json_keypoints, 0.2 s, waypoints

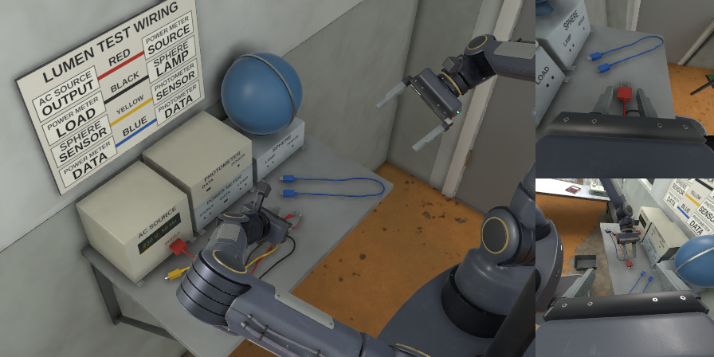R 378 -256 282, 32 79 -52, 94 -20 29, 110. L 515 -49 50, 6 -82 -57, -100 -8 0, 43. Base. Camera -38 630 1138, 45 -50 -74, -75 -67 0
{"right": {"points": [338.9, -350.6, 344.4, 316.8, -243.0, 263.5, 438.7, -268.5, 300.6]}, "left": {"points": [508.1, 49.2, 118.9, 484.2, -51.4, 50.4, 546.6, -46.5, 50.1]}, "base": [0.0, 0.0, 0.000]}

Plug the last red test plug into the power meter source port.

{"right": {"points": [338.6, -350.7, 344.4, 316.5, -243.1, 263.5, 438.4, -268.6, 300.7]}, "left": {"points": [508.3, 47.2, 115.7, 483.9, -53.3, 47.3, 546.3, -48.8, 47.0]}}
